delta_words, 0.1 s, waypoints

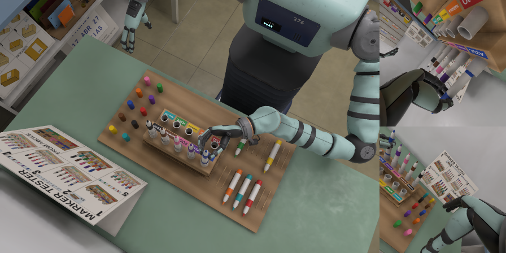R -159 666 521, 0 100 0, -54 0 -84, 81, tips 13 -10 103, 18 89 104, 3 90 105. L 36 750 189, -54 -1 -84, 84 -2 -54, 14, tips 13 -27 105, 17 -53 105, 3 -53 105. Base. Camera 922, -2 94 34, 100 2 0

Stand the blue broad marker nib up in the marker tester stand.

R right 1 tipaway 0 L right 1 down 22 close 13t501491497i500507499m501504499 B500500500
